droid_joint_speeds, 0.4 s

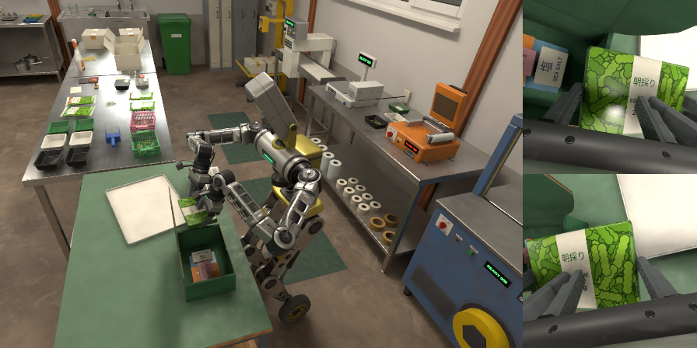R joints 83 21 -68 106 -109 94 79, 457 -1 1000, 34 23 -91, 3 -97 -23, 73. L joints 74 38 -55 114 -106 96 61, 462 104 1002, 35 -27 -90, -14 -96 23, 73. Torso joints 359. Base. Camera 751 1014 1880, -42 -70 -58, -87 48 5

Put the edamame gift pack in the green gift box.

[0.10, -0.57, -0.14, -0.49, -0.19, -0.01, 0.28, 0.35, -0.12, 0.41, 0.18, -0.20, 0.27, -0.13, -0.75, 0.35, 0.000, 0.000, 0.000, 0.000]
